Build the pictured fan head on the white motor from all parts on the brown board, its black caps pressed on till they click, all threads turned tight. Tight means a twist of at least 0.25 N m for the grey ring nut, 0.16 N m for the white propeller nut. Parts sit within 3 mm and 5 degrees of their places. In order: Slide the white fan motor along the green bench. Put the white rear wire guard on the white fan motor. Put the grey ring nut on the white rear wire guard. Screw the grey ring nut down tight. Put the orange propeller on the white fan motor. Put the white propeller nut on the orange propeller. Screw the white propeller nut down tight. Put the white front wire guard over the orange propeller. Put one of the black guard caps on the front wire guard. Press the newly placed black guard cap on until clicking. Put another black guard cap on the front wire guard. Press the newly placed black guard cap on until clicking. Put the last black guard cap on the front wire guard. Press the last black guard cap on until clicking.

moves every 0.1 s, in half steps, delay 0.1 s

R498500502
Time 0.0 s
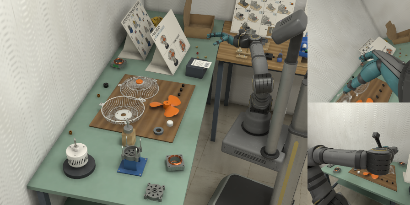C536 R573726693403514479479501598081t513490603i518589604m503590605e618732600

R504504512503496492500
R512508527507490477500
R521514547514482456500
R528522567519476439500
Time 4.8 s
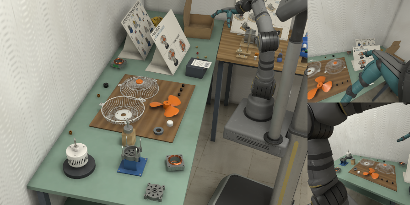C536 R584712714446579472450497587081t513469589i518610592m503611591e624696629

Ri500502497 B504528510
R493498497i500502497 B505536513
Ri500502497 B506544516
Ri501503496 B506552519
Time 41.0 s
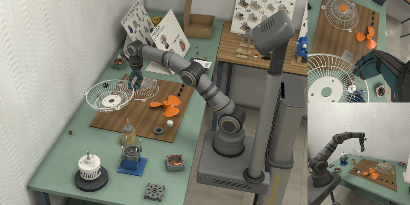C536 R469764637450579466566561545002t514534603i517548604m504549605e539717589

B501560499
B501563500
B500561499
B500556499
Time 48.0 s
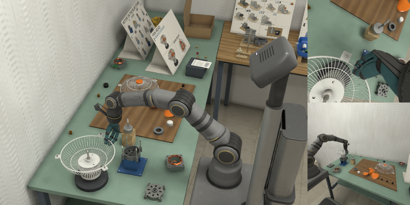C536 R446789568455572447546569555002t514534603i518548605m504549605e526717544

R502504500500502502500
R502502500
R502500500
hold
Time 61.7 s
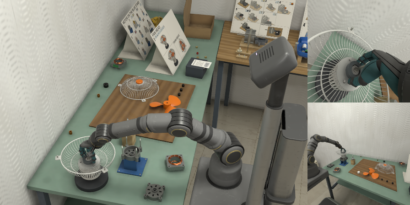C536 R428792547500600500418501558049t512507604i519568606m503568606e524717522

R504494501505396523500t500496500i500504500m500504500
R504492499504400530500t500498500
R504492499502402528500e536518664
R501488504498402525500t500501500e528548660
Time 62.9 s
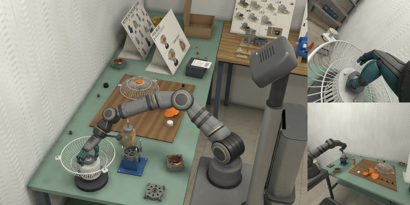C536 R428790537481596481432473432060t514500604i518573606m504573605e527731565

R433500498t498507500
R435502528t495506500
R458502555t493502500
R482502569t492498500
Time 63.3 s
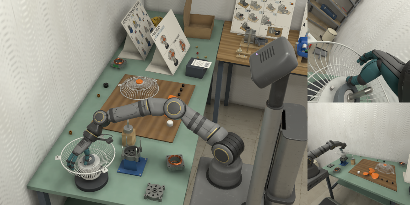C536 R417789536481596480432473432050t516510604i518573606m504573605e518741559

R514502569t494495500
R539504559t496493500
R558502534t499491500
R568500506t502491500
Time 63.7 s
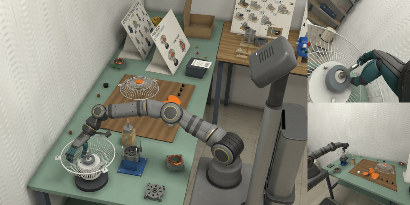C536 R419790547481596480432473432052t508509604i518573606m504573605e522740564

R559498473t504496500
R545500451t505499500
R515500439t504502500
R488500435t505504501
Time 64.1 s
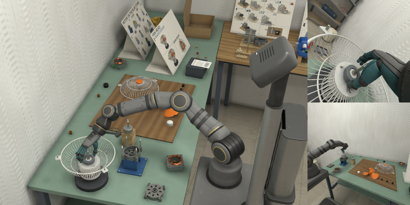C536 R429790543480596481432472432060t510501604i518573606m504573605e529731568

R460500445t504505501
R440500466t501507501
R435500497
R437500527t495506500
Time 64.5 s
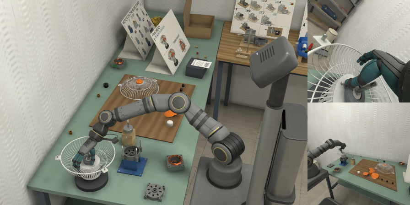C536 R423790534481596480432473432056t518504605i518573606m504573605e522735562

R457502553t493502500
R482502567t493499499
R514502567t494496499
R539502557t496493499
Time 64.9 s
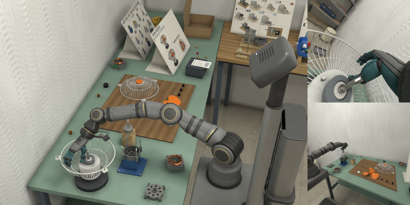C536 R416790542481596480432473432047t513513604i518573606m504573605e517743560

R558500534t498490500
R568500506t501490500
R561498475t503492500
R547498451t505495500
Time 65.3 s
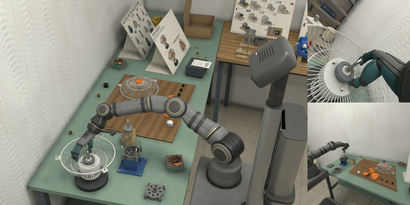C536 R425790547480596481432472432057t507504604i518573606m504573605e526734567

R517498437t506499501
R489500437t505501501
R462500447t504504501
R441500468t502507501
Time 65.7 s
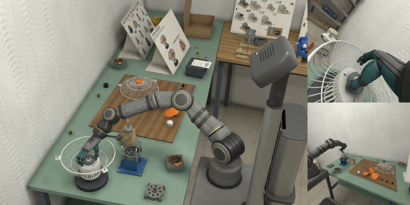C536 R428790537481596480432473432063t514497604i518573606m504573605e526731565

R435500497t499508500
R437500527t496508500
R457502553t493504500
R482502569t492500500
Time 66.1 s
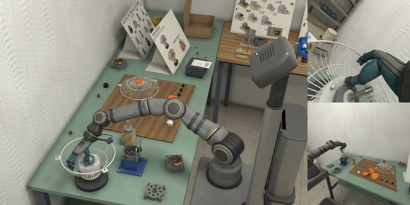C536 R417790536481596480432473432052t518509604i518573606m504573605e518741559

R514502569t493497500
R539502559t495494500
R558500534t498492500
R568500508t501491500
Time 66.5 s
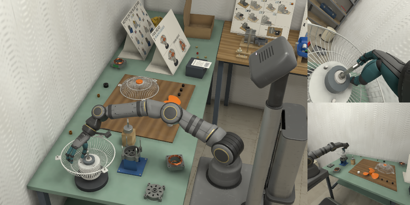C536 R419790547481596480432472432049t509511604i518573606m504573605e521739564

R561500477t503492499
R547500451t505494500
R519500437t507498500
R490498435t505501500
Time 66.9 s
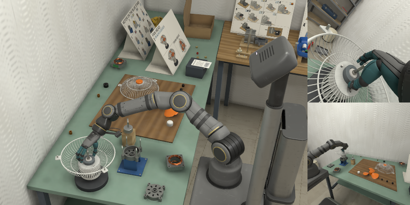C536 R429790543480596481432472432061t510500604i518573606m504573605e529731567

R460498447t504504500
R438500465t501505500
R431500498t499505501
R435500528t496505501
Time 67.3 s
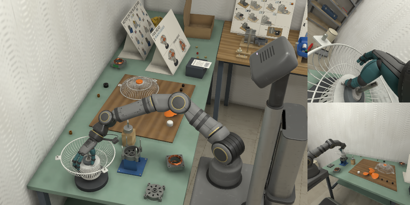C536 R422790534481596480432473432058t518502604i518573606m504573605e521735561

R458500555t494503500
R482502571t493499500
R514500567
R541498561t497495500
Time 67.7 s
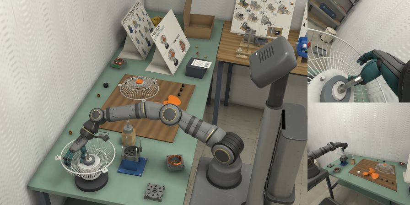C536 R415790542481596480432473432052t513509605i518573606m504573605e517744559

R562498533t500495500
R570498506t502496500
R555506488516500484500t503497500
R530516487537498462500
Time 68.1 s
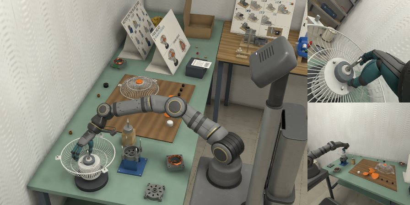C536 R425790548481596481432473432057t510504604i518573606m504573605e526734566

R509516491541500460500t503500500
R500508498526500474500t501501500
hold
hold
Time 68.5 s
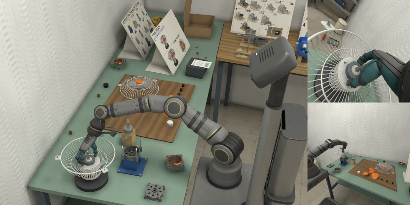C536 R428793547500600499430499429057t513504605i518573606m504573605e521732558

R500498500
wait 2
Rt500501500m500499500
Rt500505500i500497500m500495500
hold
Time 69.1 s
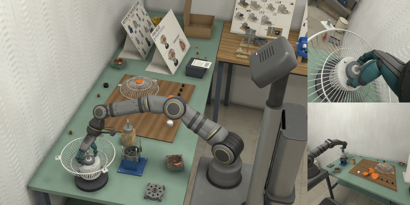C536 R428793547500600500430500429054t513505605i518573606m504572605e521732557

Rt500505500i500497500m500495500
R500498498t499505500i500496500m500495500
Rm499500500
Rt500499500i500496500m500501500
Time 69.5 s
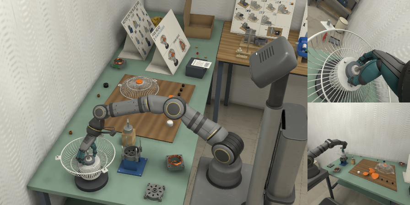C536 R428793547500600500430500429046t513510605i518568606m503568605e521732557

Rt500501500i500499500m500499500
Rt501513499i500492499m500495500
Rt502525495i500485497m500491498
Rt502531492i500481496m500490498
R500500502500512500500
R500500502500530500500t502531491i499480495m500488497
R502498500500544500500
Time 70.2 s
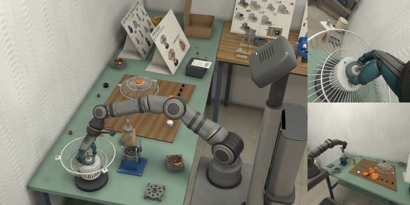C536 R428793547500600500427500431042t512512605i518566605m503567605e522731557

R500498502500552500500
R500498502500552500500
R500498502500552500500
R501498504500544500500t507531492i499481496
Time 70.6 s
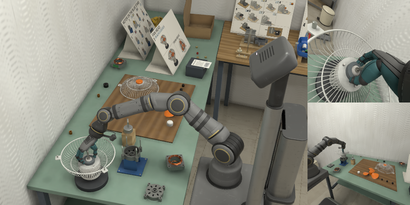C536 R428793546500600500411500455042t509512604i518566605m504567605e525723553

R500500502500492500500
hold
Rt510531492
hold
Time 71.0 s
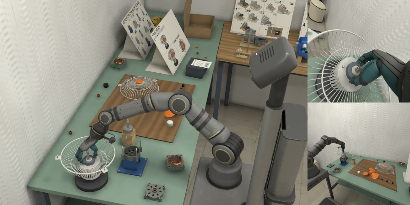C536 R428793547500600500410500456042t512511604i518566605m503566605e525723554

hold
R502500500500508500500
R502500500500514500500
R502500500500520500500
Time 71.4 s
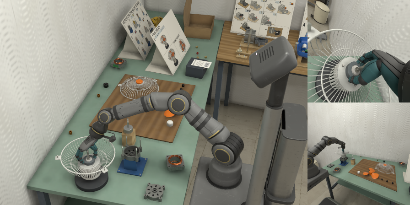C536 R428793547500600500410500457042t512511604i518566605m503566605e525723553

R500500502500522500500
R500500502500524500500
R500500502500524500500
Rt510531491
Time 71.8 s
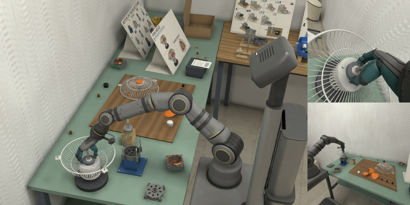C536 R428793546500600500405500468042t509512604i519565605m504567605e526720551

R500498502500510500500
Rt513531491
hold
hold
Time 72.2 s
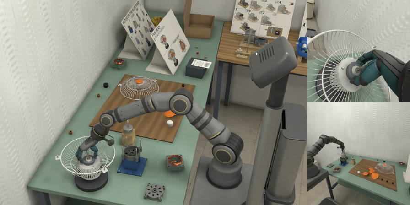C536 R428793546500600500404500473042t509512604i519565605m504567605e526720550

hold
Rt513532491
R503498504
hold
Rt514532491
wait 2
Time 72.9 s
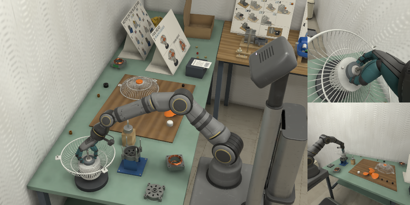C536 R428793547500600500404500473042t511512604i519566605m503567605e526720550

hold
R502498498500508500500i497479495
R502498498500514500500
R502498498500518500500
